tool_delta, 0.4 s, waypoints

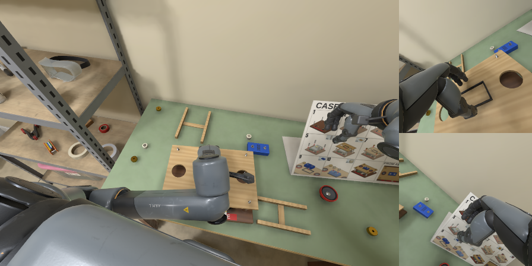R 390 411 310, 0 100 -2, 13 2 99, 30, tips 17 24 123, 26 70 124, 6 70 125, -13 40 67. L 42 540 260, 1 100 0, 2 0 -100, 65, tips 17 -6 123, 27 -87 124, 6 -87 124, -13 -40 66. Base. Camera 1494, 0 80 60, 100 0 0

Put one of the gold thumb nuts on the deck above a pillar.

R500500500500500500501t500500500i500499500m500500500r500500500 L490478498500500495492t500493500i500506500m500506500r500500500 B500500500
